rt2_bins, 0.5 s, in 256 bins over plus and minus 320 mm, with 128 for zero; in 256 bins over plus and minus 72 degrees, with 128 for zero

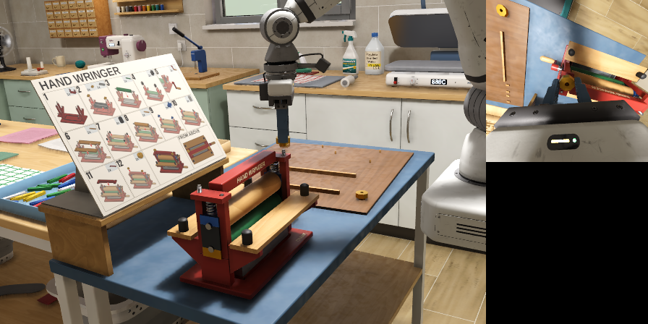R 420 325 238, 0 1 -100, -46 89 1, 31. Base. Camera -148 1259 528, 56 -77 -30, -82 -57 -6

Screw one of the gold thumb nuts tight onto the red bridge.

0 128 128 126 127 128 128 199 128 128 128
